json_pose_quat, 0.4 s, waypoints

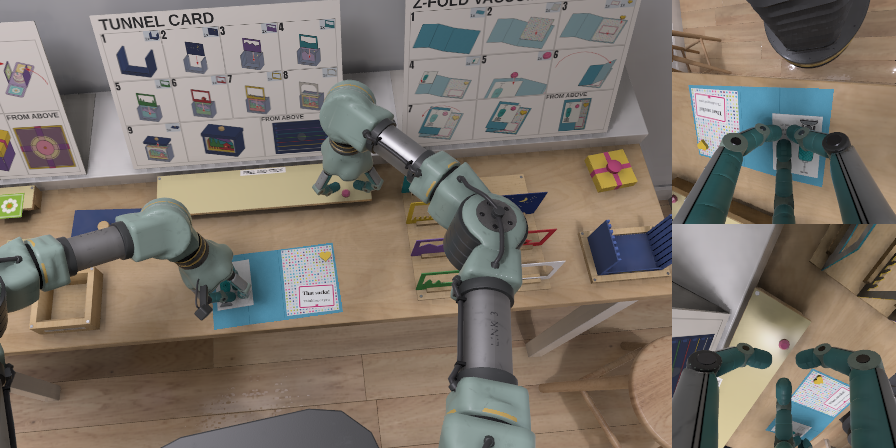R 619 -222 84, 0 0 -100, -99 11 0, 30, tips 0 -23 133, 20 11 132, -20 11 132. L 468 18 36, -20 -28 -94, -45 88 -17, 7, tips 0 12 147, 10 -6 146, -10 -6 147. Base. Camera 127 -97 1081, 38 -8 -92, -21 -98 0
{"right": {"position": [0.619, -0.222, 0.084], "rotation": [0.000, -0.665, 0.746, -0.001], "gripper": 0.030, "thumb": [0.000, -0.023, 0.133], "index": [0.020, 0.011, 0.132], "middle": [-0.020, 0.011, 0.132]}, "left": {"position": [0.468, 0.018, 0.036], "rotation": [0.130, 0.220, -0.960, 0.116], "gripper": 0.007, "thumb": [0.000, 0.012, 0.147], "index": [0.010, -0.006, 0.146], "middle": [-0.010, -0.006, 0.147]}, "base": [0.000, 0.000, 0.000]}

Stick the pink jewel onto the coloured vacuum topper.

{"right": {"position": [0.620, -0.222, 0.068], "rotation": [0.001, -0.666, 0.746, -0.001]}, "left": {"position": [0.467, 0.006, 0.018], "gripper": 0.008, "thumb": [0.000, 0.013, 0.147], "index": [0.010, -0.006, 0.147]}}
